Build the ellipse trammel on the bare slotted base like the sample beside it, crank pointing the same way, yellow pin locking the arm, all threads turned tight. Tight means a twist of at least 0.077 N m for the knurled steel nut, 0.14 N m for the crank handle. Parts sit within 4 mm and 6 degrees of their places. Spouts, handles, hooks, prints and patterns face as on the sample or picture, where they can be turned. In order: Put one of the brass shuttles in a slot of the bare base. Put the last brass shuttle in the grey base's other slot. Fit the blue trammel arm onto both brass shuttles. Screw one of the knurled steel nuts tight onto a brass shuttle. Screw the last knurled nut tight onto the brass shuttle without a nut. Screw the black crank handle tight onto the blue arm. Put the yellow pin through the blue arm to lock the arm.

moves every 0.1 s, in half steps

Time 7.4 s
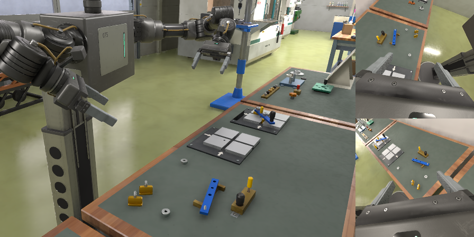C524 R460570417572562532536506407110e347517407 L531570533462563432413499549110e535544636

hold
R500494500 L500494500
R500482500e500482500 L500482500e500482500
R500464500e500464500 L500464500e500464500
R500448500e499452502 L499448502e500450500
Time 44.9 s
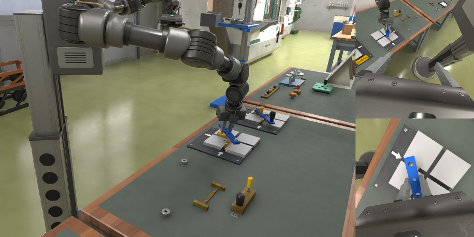C524 R557637535494594533598500519024e517540479 L494552630498563422400499502110e434520701

hold
hold
hold
hold
R500502500
R500506500
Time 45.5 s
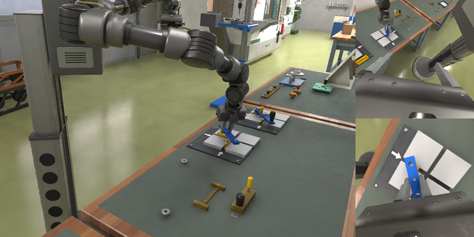C524 R557637535494594533598500519024e517541479 L494552630498563422400499502110e434520701

R500510500
R500510500
R500512500
R500512500
R500512500
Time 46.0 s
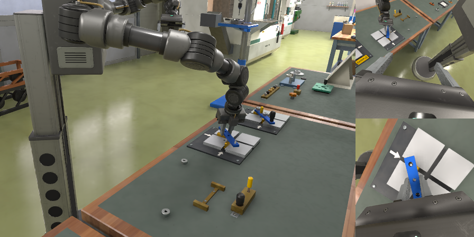C524 R557640535494594533598500519024e517543480 L494552630498563422400499502110e434520701

R500510500
R500512500
R500512500
R498512499
R498518499
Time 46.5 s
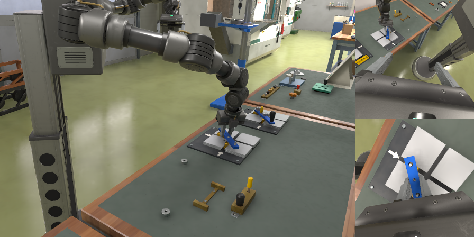C524 R557642535494594533598499519024e517544481 L493552630498563422400499502110e434520701

R498520499499500502500
R501502498
hold
hold
hold
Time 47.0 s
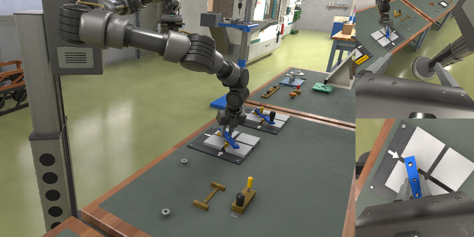C524 R558642535493594533598500519024e517544481 L494553630498563422400499502110e434521701

hold
hold
R497500498
R495500497
R495502497
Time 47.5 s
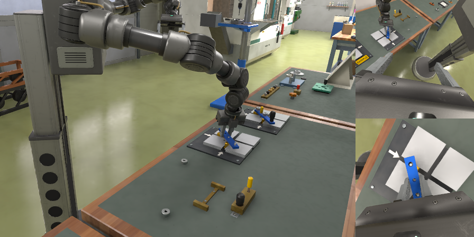C524 R557642535494594533598500519024e517544480 L494552630498563422400499502110e434520701

hold
R497506498
R498510499
R498514499
R498518499
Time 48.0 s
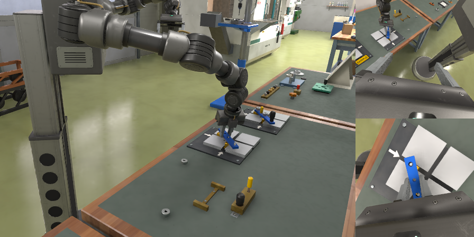C524 R557642535494595532598499519024e517544480 L493552630498563422400499502110e434520701

R501500498500500500500
R500500500502500501500
hold
hold
R498496499
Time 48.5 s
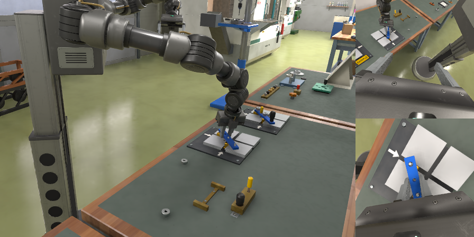C524 R557643535494594533598500519024e517544480 L494552630498563422400499502110e434520701

hold
hold
R500500500
R499502502
R499504502
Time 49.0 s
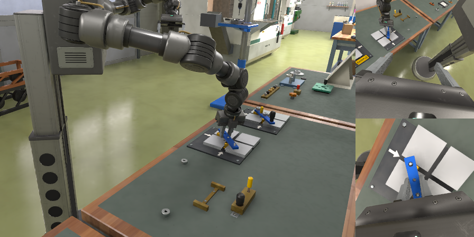C524 R557642535494594533598500519024e517544480 L494552630498563422400499502110e434520701

R499508502
R500510500
R500510500
hold
hold
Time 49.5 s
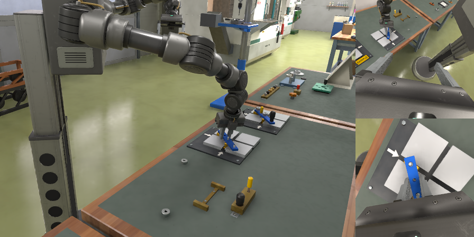C524 R557644535494594533598500519024e516546481 L494552630498563422400499502110e434520701

hold
R500500500500500500516
hold
hold
hold
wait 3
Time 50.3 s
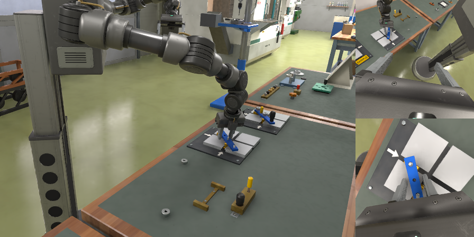C524 R557644535494594533598500519040e516546481 L494552630498563422400499502110e434520701

hold
R500488500
R498474499
R495458494
R486452485497498501503
R465456466493496500500
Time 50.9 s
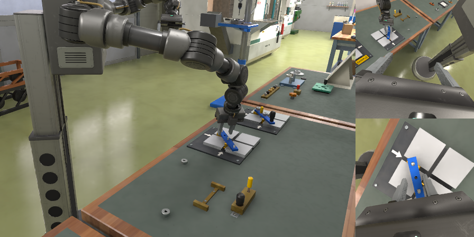C524 R555638534494594532598500519040e517540476 L494552630498563422400499502110e434520701

R443466449488492499506
R425480429485488497500
R416488421485486497503
R413496418483486496500
R413500418483486496503
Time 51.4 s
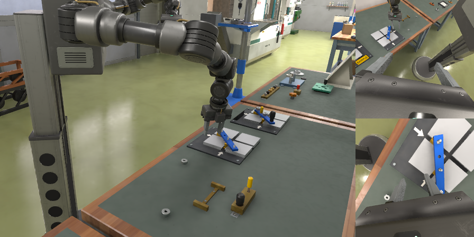C524 R538632518495598520596499528049e515532458 L494552630498563422400499502110e434520701

R413504421483486496500
R412506420483488496503
R417514423483488496500
R421526424483486496500
R440540442486488495500
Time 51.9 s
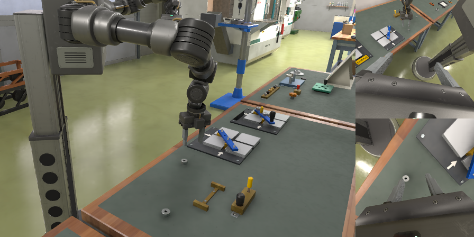C524 R517635499498600506592500539055e510531445 L494552630498563422400499502110e434520701

R459548460488490497500
R479542481492494497500
R493532493e504514512
R498518499498500499500e504508512
R500510500
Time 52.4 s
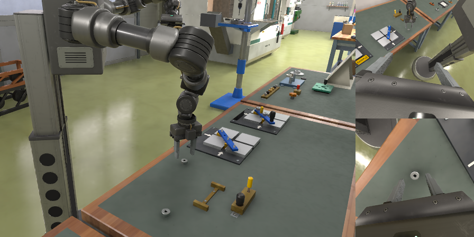C524 R512644493500600500590500543055e510536445 L494552630498563422400499502110e434520701

hold
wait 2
R500500500
hold
hold
R500508500500500500497
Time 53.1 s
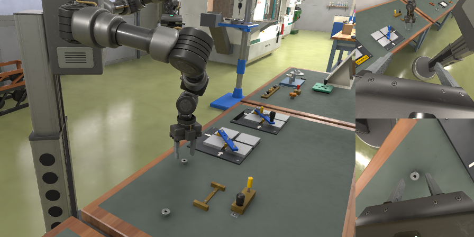C524 R512645493500600500590500543055e510536445 L494552630498563422400499502110e434520701

R500518500500500500492
R500528500
R498532499500498500497
R500528500
R498518499500500500500
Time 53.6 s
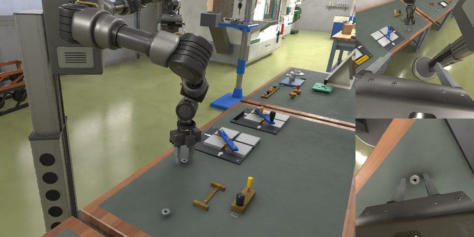C524 R512651493500600500590500544045e510541447 L494552630498563422400499502110e434520701

R500510500
Re496510495
R500502500
hold
hold
